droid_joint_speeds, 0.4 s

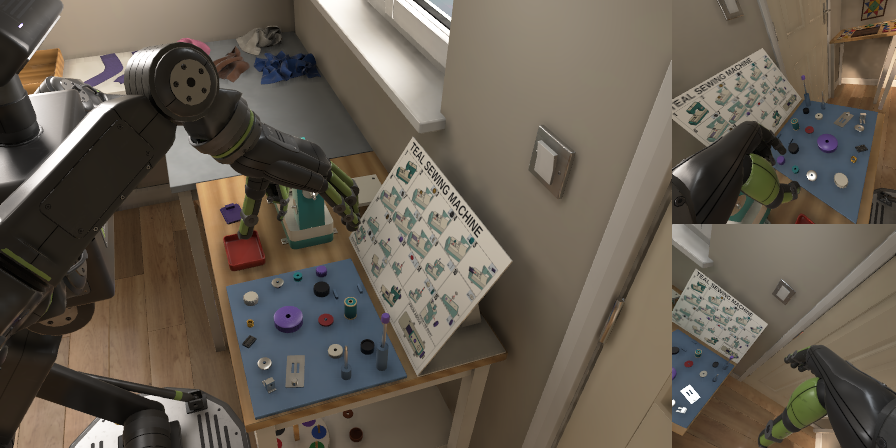R joints 8 118 32 111 -67 82 -146, 360 -335 511, 0 0 -100, 100 0 0, 96, tips 15 -12 123, 21 106 124, 4 106 125, -13 107 122, -28 104 102. L joints 41 52 -45 126 70 -64 27, 388 98 183, -18 -29 -94, -79 61 -4, 28, tips 15 -17 124, 15 -76 125, 7 -44 74, -10 -41 66, -22 -39 60. Torso joints 423. Base. Camera 260 -835 930, 22 73 -64, 96 -30 -1

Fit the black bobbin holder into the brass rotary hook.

[0.00, 0.00, 0.00, 0.00, 0.00, 0.00, 0.00, 0.00, 0.000, 0.000, 0.000, 0.000, 0.000, 0.000, 0.000, 0.000, 0.000, 0.000, 0.000, 0.000, 0.000, 0.000, 0.000, 0.18, -0.78, -0.34, -0.35, -0.65, -0.20, 0.41, 0.71, 0.000, 0.000, 0.000, 0.000, 0.000, 0.000, 0.000, 0.000, 0.000, 0.000, 0.000, 0.000, 0.000, 0.000, 0.000, 0.000, 0.000, 0.000, 0.000]
